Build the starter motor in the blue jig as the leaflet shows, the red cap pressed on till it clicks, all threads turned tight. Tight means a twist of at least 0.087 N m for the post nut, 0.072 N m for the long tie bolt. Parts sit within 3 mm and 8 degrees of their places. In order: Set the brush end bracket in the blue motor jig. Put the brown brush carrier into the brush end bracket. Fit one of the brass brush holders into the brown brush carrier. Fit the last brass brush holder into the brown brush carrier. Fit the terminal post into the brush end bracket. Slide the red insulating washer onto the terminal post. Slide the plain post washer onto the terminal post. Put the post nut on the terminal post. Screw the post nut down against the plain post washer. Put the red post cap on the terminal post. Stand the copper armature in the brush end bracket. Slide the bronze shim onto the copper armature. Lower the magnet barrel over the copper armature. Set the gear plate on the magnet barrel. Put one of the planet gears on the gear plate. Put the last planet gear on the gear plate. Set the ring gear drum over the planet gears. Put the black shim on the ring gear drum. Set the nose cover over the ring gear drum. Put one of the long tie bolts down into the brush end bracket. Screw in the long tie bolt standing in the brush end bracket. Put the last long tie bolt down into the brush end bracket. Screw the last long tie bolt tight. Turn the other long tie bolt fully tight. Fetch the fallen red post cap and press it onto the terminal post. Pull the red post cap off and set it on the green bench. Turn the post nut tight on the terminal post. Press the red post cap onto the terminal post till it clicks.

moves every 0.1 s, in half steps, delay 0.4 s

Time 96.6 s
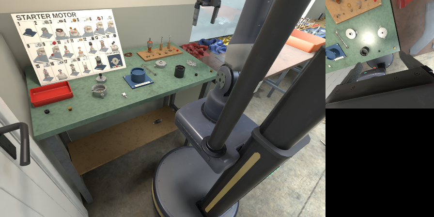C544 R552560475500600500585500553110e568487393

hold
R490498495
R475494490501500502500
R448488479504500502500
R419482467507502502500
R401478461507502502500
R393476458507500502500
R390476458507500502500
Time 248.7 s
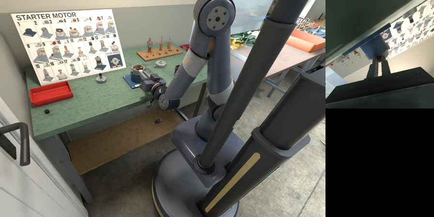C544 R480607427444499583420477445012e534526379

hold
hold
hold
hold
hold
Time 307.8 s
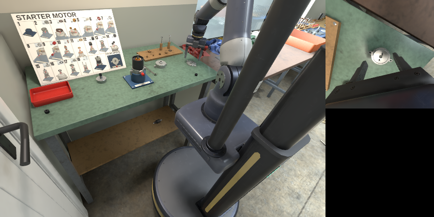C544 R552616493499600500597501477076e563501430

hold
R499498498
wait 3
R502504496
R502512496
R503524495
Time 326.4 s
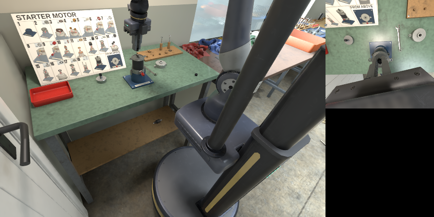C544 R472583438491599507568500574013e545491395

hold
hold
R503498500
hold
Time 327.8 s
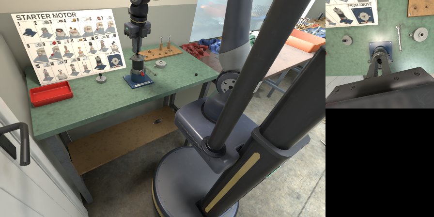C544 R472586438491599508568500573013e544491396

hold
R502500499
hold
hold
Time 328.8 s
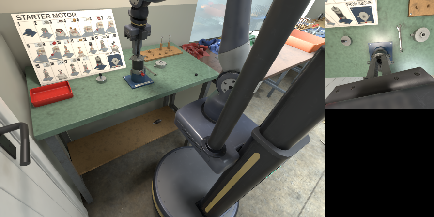C544 R472589438491599508568500573013e543492396

hold
R503500500500500500510
R503500500500500500505
hold
hold
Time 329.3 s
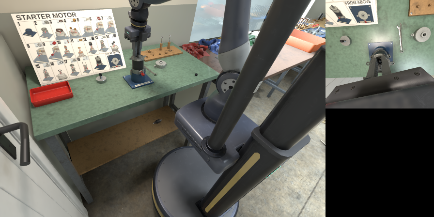C544 R472590438491599508568500573013e543492396

hold
hold
R502492499
R502482499
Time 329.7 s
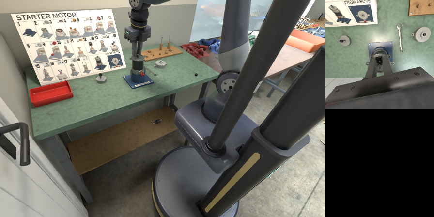C544 R473590438491599508568500573018e543492396

R503468500
R504458502
R514462504500502500500
R529472506497506500500
R560496514497512500500
R585520522496516498507
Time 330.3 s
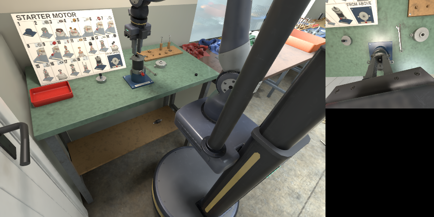C544 R472587438491599508568500573018e544491396

R600534525496520498500
R607540527496524498500
R613544527496528498500
R611546528495530497500
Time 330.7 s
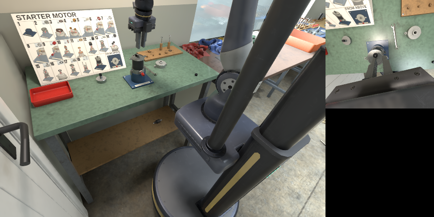C544 R479582440491599507572501570018e550489394

R611544528495530497500
R611544528497532497500
R611544528497534497500
R611544528496534495500
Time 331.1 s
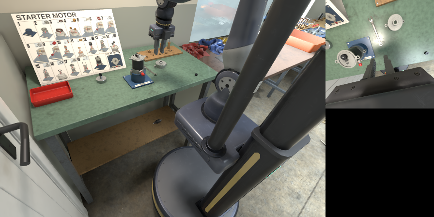C544 R502590446493600505583503556025e558488393

R611544528496534495500
R608544528496534495500
R596544526497530497500
R578540520499524496500
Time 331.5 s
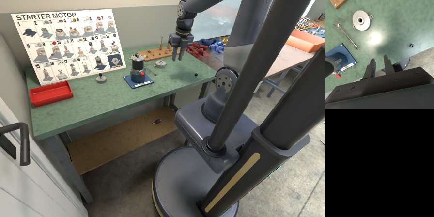C544 R526600452496600503594503534025e562488394

R550530512499516496500
R526520506500508497500
R508510503
hold
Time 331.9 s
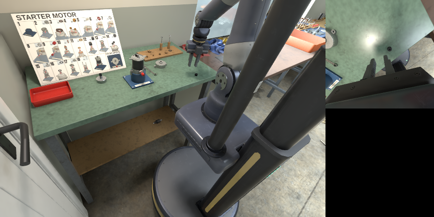C544 R549610458498600500599502510025e565489402

R500500500500500500500
hold
hold
hold
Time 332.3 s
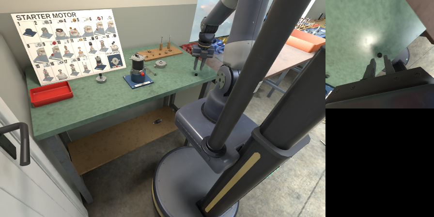C544 R556615459500600500600500502025e566490407

hold
R500500500
hold
hold
R500500500
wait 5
R500508500
R502520499
R502530499
R502534499
R500528500
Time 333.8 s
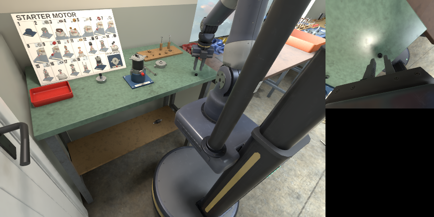C544 R556615460500600500600500502025e566490407

R500516500
R500506500
hold
hold
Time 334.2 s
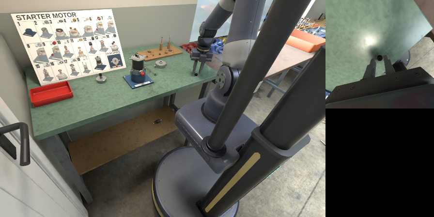C544 R556621459500600500600500502025e565492413

R502500499500500500484
hold
hold
hold
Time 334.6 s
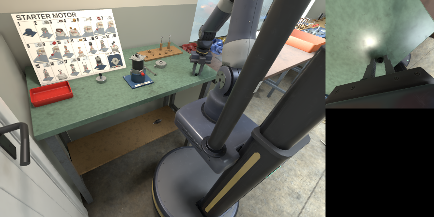C544 R556623459500600500600500502025e564493415

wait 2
R500492500
R497482500
R485470495500496500500
R465462487500488500500
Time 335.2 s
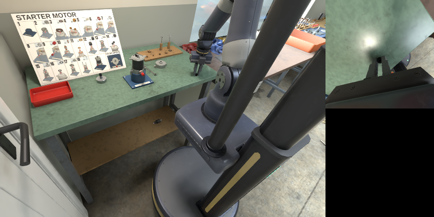C544 R556623459500600500600500502014e564493415

R441454480500478500500
R416452472498470501500
R403452467498466501500
R396452465498466501500
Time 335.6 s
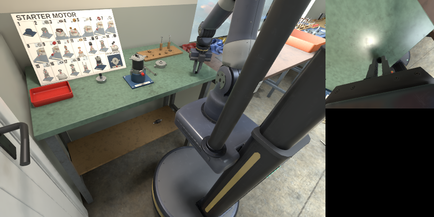C544 R553619459500600500600500504014e564492411

R396452465498466501500
R395452464498466501500
R396452465500468503500
R395452466500468503500
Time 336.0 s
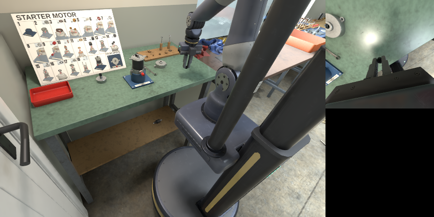C544 R535608452500600500596500527014e561489401

R395454466498470501500
R393454465498472501500
R396452465498476501500
R399454465500478500500
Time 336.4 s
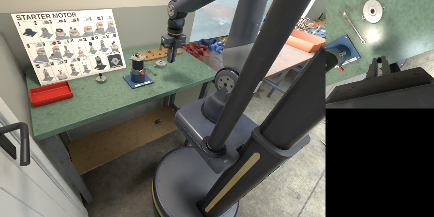C544 R512598445500600500587500549014e558488395

R411464471500480500500
R427476476498484501500
R457490487498492501500
R479500494498496501500
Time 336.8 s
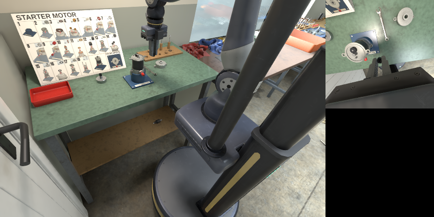C544 R490587437500600499575500566014e552489394

R495502497
hold
hold
hold
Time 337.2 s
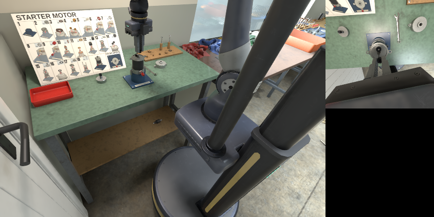C544 R476583433500600499569500573014e544491395

hold
hold
hold
R504498502
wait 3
R503504500
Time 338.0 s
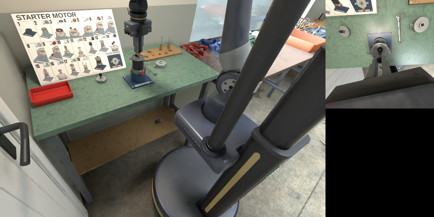C544 R476584432500600499568501573014e544491395

R503510500
R503514500
R503512500
R503508500
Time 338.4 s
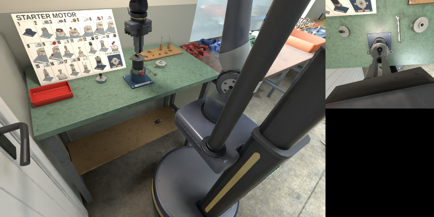C544 R476584433500600499568501573014e544491395

hold
hold
hold
hold
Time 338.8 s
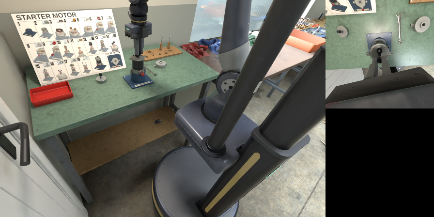C544 R476587433500600499568501573014e543492396

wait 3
R503498500502502499500
R500500500
R500504500
R502506499
R503508500
R503508500
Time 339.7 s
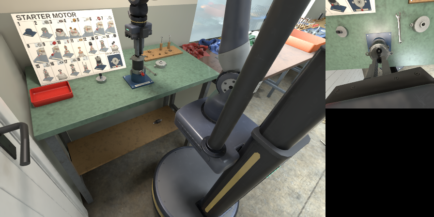C544 R476587433501600499569500572014e543492396

hold
R503500500501500502500
hold
hold
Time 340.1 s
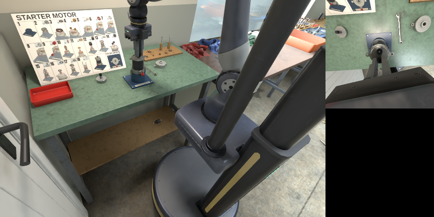C544 R476588433501600499569500572014e542492396

R501504502
R501508502
R503508500
R503506500
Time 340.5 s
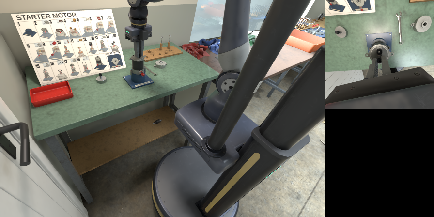C544 R476589433500600500569500572014e542492396

hold
hold
R503502500500500500510
R503502500500500500505
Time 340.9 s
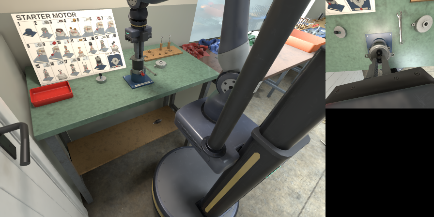C544 R476590433500600500569500572014e542492396

R500500500
hold
hold
hold
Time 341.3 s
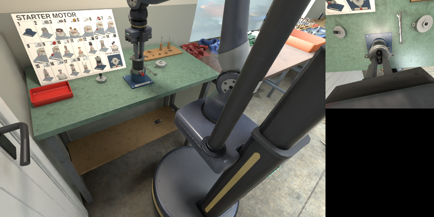C544 R476591433500600500569500572022e542492397

R503492500
R503484500
R503472500
R503462500
R494456500
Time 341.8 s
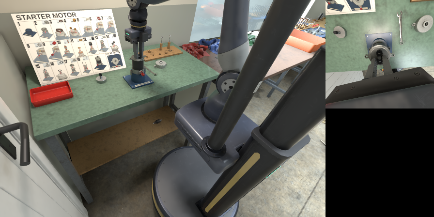C544 R476591433500600500569500572019e541492397

R483460499500496500500
R456474495500492500500
R434496491500488500505
R417524489500486500500
